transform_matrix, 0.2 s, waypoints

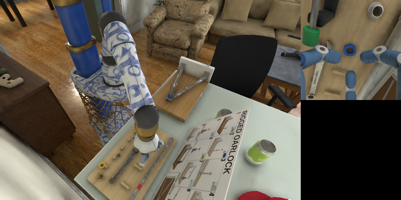R 474 -326 799, -1 1 -100, 97 -24 -1, 32, tips 0 -24 133, 21 12 133, -21 12 133. Base. Camera 606 -550 1407, -32 59 -74, 87 49 2
matrix: 0.237 0.972 -0.005 0.474 0.972 -0.236 0.007 -0.326 0.005 -0.007 -1.000 0.799; gripper: 0.032; thumb: 0.000 -0.024 0.133; index: 0.021 0.012 0.133; middle: -0.021 0.012 0.133
base: 0.000 0.000 0.000

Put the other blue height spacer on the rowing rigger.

matrix: 0.236 0.972 -0.003 0.473 0.972 -0.236 0.000 -0.326 0.000 -0.003 -1.000 0.791; gripper: 0.031; middle: -0.020 0.012 0.132
